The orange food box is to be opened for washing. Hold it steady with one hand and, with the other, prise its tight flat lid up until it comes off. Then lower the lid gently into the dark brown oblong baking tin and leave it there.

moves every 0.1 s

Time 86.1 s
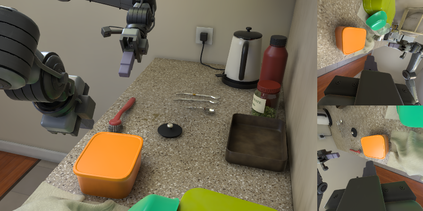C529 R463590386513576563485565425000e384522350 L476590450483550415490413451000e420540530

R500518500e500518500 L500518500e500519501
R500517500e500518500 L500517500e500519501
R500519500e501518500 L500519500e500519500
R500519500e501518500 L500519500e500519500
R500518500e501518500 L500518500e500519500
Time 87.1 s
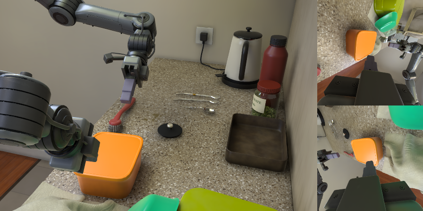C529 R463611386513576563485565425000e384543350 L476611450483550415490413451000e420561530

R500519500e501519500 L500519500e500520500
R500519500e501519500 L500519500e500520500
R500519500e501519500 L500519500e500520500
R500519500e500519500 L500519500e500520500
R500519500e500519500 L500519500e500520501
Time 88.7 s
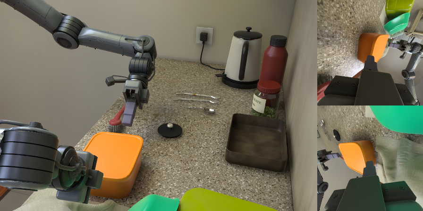C529 R463630386513576563485565425000e383565350 L476630450483550415490413451000e420582530

R500519509e504497503 L497516493497500501500e503497500
R501519510e504500505 L497516491496500501500e504497496
R501517511e503501506 L497512488495500501500e504497494
R501513511e503500505 L498507488493500501500e504497493
R502507511e503500504 L498503489493500501500e504499492
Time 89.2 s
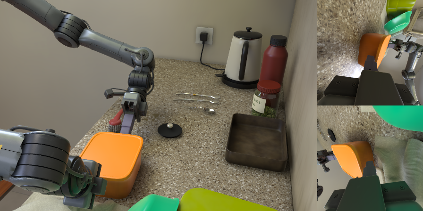C529 R463639392512576563484564425000e385564352 L474637444482542411492409459000e423580527

R502503511e502500503 L498500489494500501500e503499493
R502502511e502500503 L498500488496500501500e501500495
R502502512e503501502 L498500488
R503503516500499500500 L497500485
R503504520 L495499481501500500500
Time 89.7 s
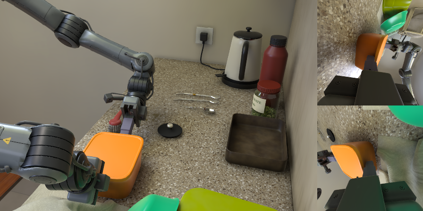C529 R464640395512577562484564425000e386564353 L474637441482536409493407465000e424580525

R503504520 L494499481507501499500
L494499483513501497500
L494499483514501497500
L494500484512500497500
L494499484511500497500
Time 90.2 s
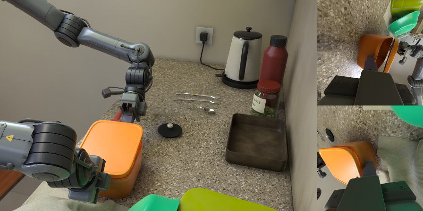C529 R465640396512578561484562424000e387563353 L474637441484556419490417445000e422580529

L494499484511501497500
R502505519 L495499484506501498500
hold
hold
R501504513502500499500 L495501489495501501500
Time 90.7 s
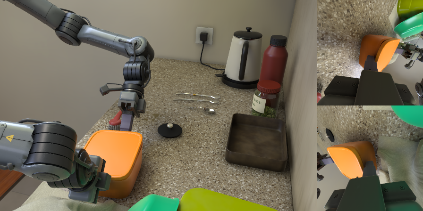C529 R465640396512578561484563424000e387563353 L474636441485566426488425435000e423579530

R501503508 L497502494492501501500
R500502503 L498504500492501501500
R499500497 L499504504494501501500e501498503
R497496491503500499500 L501504507e502496506
R497491486505501499527 L502504509e501496507
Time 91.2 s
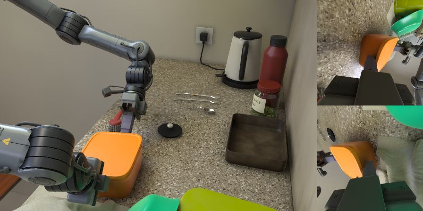C529 R464639394512576564485565425000e386564352 L474638443483558420488418443000e423579531

R498485489509501498500 L501501505e500497504
R499480495514500497500e496493490
R496481502515500497500e494497488
R494484505514500497500e490502489
R494492505509500498500e493504494
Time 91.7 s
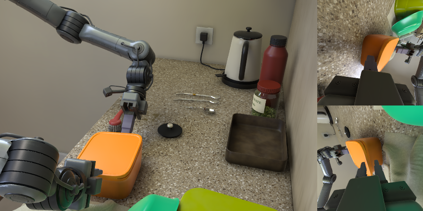C529 R462630392516559579488581442027e382562346 L475638444483558420488418444000e423578532

R498497502e498501498
R500499501501500500500e501500499
hold
hold
R501504510 L496500502
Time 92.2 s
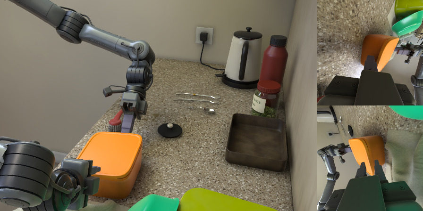C529 R461629393516556581488583445027e381563346 L475638444483558420488418443000e423578532

R503508518 L493499503499499500500
R502506516501500499500 L495495504
R500500506502500499500 L499489502
R501493499505500499500 L500490497
R501490498508500498500 L499495495
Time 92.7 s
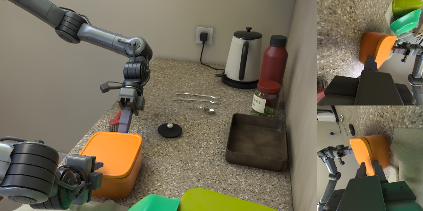C529 R462631398517554583489584447027e381565348 L473635445484557419488418444000e421579535

R499489500511500498500
R499489501512500498500
R501490503512499497500e507495505
R501492505512499498500e509495507
R501493504510499498500
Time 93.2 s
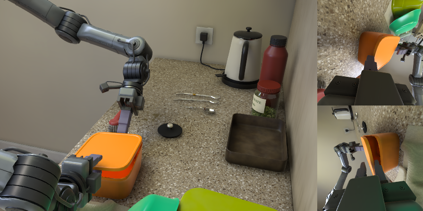C529 R462624399518532593494595468027e384564350 L473634444484557419488418444000e421579535

R501495504509499498500
R500497503
R500499501
hold
R500501500500500500473
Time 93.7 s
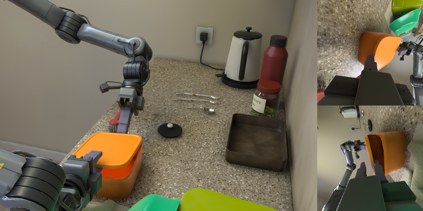C529 R462623400518525595496597476027e387563353 L473634444484557419488418444000e421579535

hold
R500500500
hold
hold
hold
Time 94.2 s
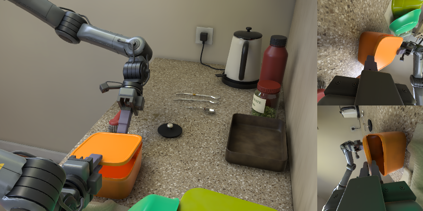C529 R463623400518524595496597476009e387563353 L473634444484557419488418444000e421579535

hold
hold
R500500500
R500494500501500500500 L500501502
R500488501502500500500 L501501505
R500486501503500500500 L502501509
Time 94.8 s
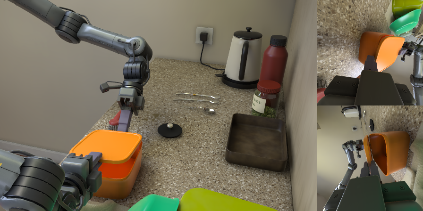C529 R463620400518522596496597478008e386563352 L473634445484557420488418444000e421579536

R500487500503500500500 L502501511
R500492500 L501501508
R500497500501500500500 L501500503
hold
hold
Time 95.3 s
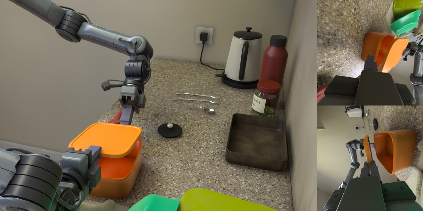C529 R463617400518520596496598481008e385563351 L474635448484557419488418444000e421579537

R500494501500501500500e491503492 L497497512e500495514
R499486501e483506483 L493493524500501501540e496490525
R498479500499502500500 L486486530
R498474498498503500500 L480479528
R496472496497504501500 L477475527
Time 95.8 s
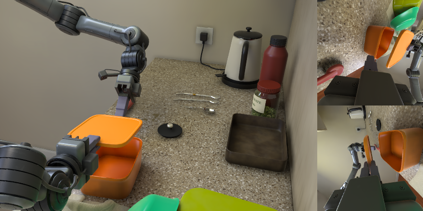C529 R462609401521521596496598480008e376566343 L469630458483557420489418444000e416576551

R495472495497504501500 L476474525
R494473495497504500500 L476473523
R492474495497504500500 L475473522
R491477495497504501500 L477476520
R491481494498504501500 L480479516
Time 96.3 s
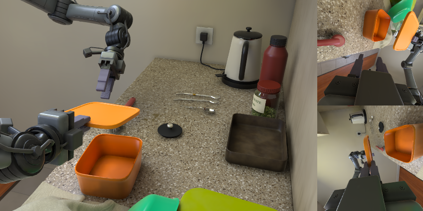C529 R458593398528528592492596473008e363569335 L455614473483557420489418444040e405570569

R493486495498503500500 L485483512
R494490496498502500500 L489488508
L494493504
R499498499500501500500
hold
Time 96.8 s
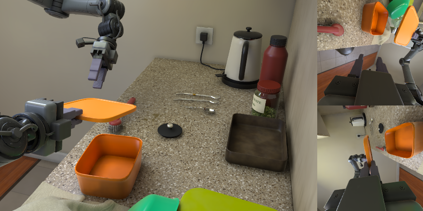C529 R456589396532531590490595471008e358569332 L449608477483557420489418444040e401567575

hold
B501500501
L500500500501500500500 B506501507
B516504518
B527508532
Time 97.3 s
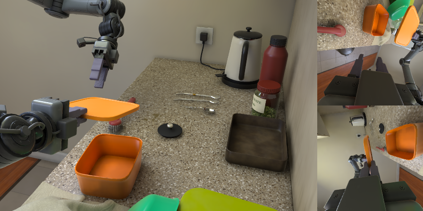C529 R460589398530531590491595471008e364569332 L451609479485558420490418443040e401566576

B538511545
B547513555
B553515562
B558517567
B561518571
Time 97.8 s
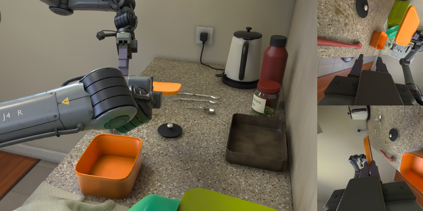C529 R497589428510531595497595470008e418569343 L472608505502558418503418442040e401566589

B561518571
B559518569
B554517565
B548514558
R499501500 B541511548
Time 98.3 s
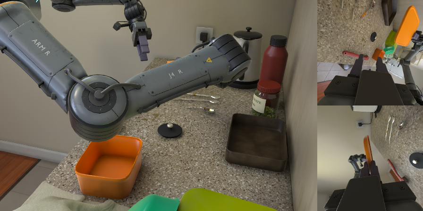C529 R532588474485530594505595470008e477569371 L488608542523558422517418445040e398566604

B532509537
L499501499 B521506525
B510503512
hold
hold
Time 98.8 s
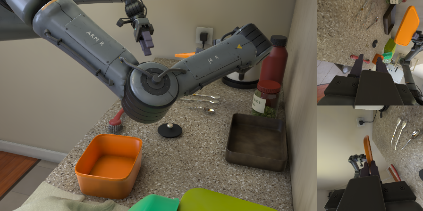C529 R541589490477531592508595470008e495569383 L491608554530558424522418447040e396566609

hold
hold
R505502491500503500500
R511505480499506500500
R516508469499509500500
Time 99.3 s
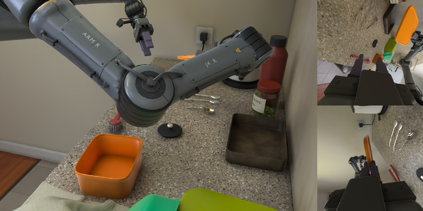C529 R542590487480531593507595470008e492570379 L491608554530558424522418446040e396566608

R519509463499511500500
R521511460499512500500
R522512461498512500500
R522513461498511501500
R522514461499511501500
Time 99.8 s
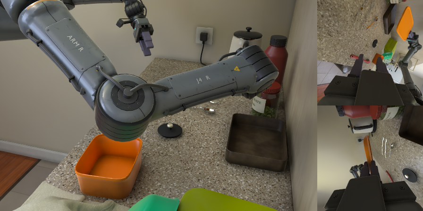C529 R554596464502534594499594466008e484569368 L491608554530558424522418447040e396566608

R521516462499511500500
R521517463499511500500
R522519464499511500500
R522521466498510500500
R519523472498508500500
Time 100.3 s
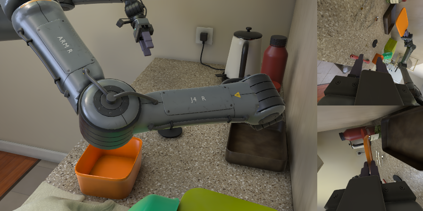C529 R565605445519535592492594465008e479569362 L491608554530558424522418447040e396566608

R516523479499506500500
R512521487500504500500
R508516494
R504509498
hold
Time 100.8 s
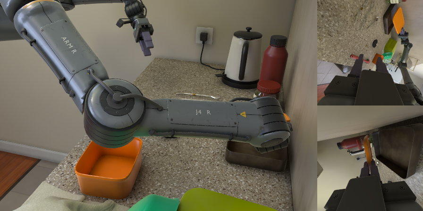C529 R572616436526536589489593465008e481570365 L491608554530558424522418447040e396566608

hold
hold
hold
R501505504496500501500
R502510507493500502500
R502514508493500502500
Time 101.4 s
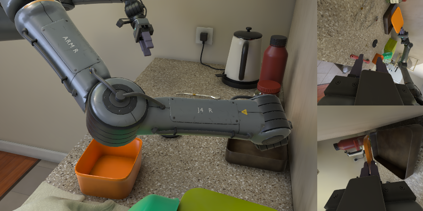C529 R572618438526542587488591460008e482569366 L491608554530558424522418447040e396566608

R501517507494500502500
R501516505495500501500
R501514503497500501500
R500511501498500501500
R500507501499500500510
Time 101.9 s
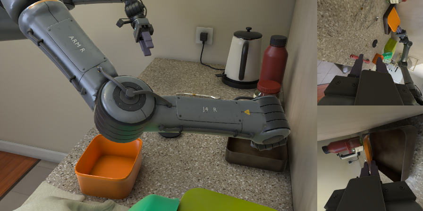C529 R573626440524549584486587453008e484570369 L491608554530558424522418447040e396566608

hold
R500501500
hold
hold
hold
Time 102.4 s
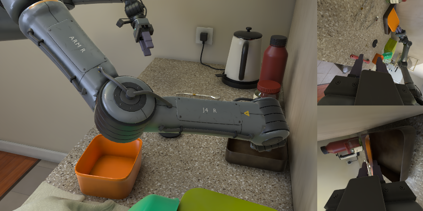C529 R573627440524549584486587453018e484571370 L491608554530558424522418447040e396566608

R500500500499500501512
R501503502496500502500
R501506503492500502512
R500511502487500504500
R500515500484500505507
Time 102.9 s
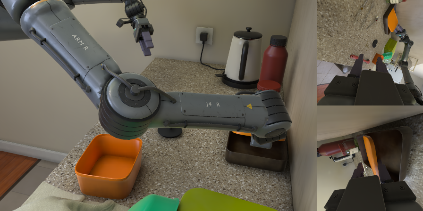C529 R573630441522560577482580443042e487569371 L491608554530558424522418447040e396566608

R500517499484500505500
R500518499484500505500
R499519499483500505500
R499519498483500505500
R499519498483500505500
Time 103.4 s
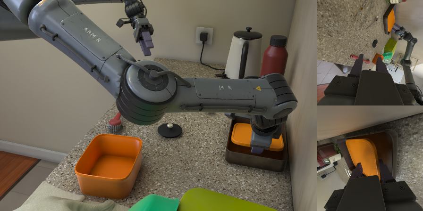C529 R573640440515582555476557421049e494566379 L491608554530558424522418447040e396566608

R500518497483500505500
R500516498484500505500
R499513498485500505500
R499507499490500503500
hold
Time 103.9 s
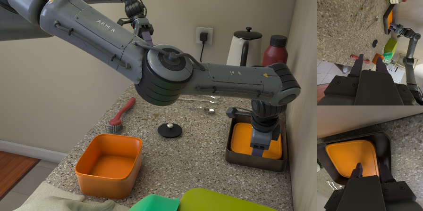C529 R572647439508595531472532410050e502563391 L491608554530558424522418446040e396566608

hold
hold
hold
hold
R500500498
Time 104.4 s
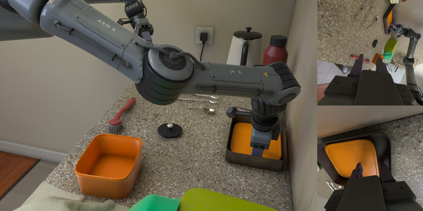C529 R572647439508595530472531409049e502563391 L491608554530558424522418447040e396566608

R499499496
R498494495
R498487495
R499475492e500489485
R498464490e500484481
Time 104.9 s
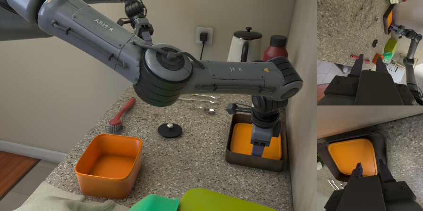C529 R571641436508595530472531409049e501561386 L491608554530558424522418447040e396566608

R498456487e500480479
R497453487e501474478
R497457488e501470479
R497464490e502472484
R498479494e501484492
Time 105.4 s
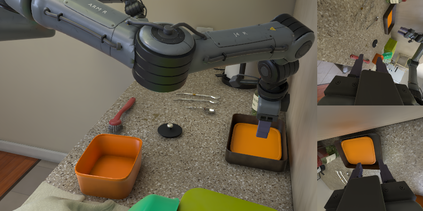C529 R570620430508595530472531409049e501547375 L491608554530558424522418447040e396566608

Re501494498
hold
hold
hold
hold
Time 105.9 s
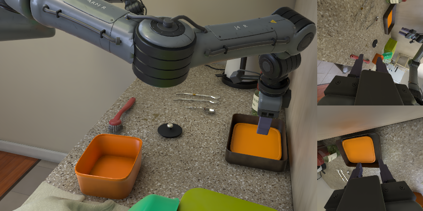C529 R570616429508595530472531409049e501545374 L491608554530558424522418447040e396566608

hold
hold
hold
hold
hold
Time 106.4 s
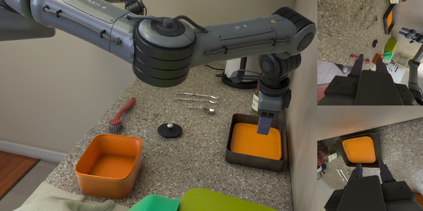C529 R570616429508595530472531409049e501546374 L491608554530558424522418447040e396566608

done
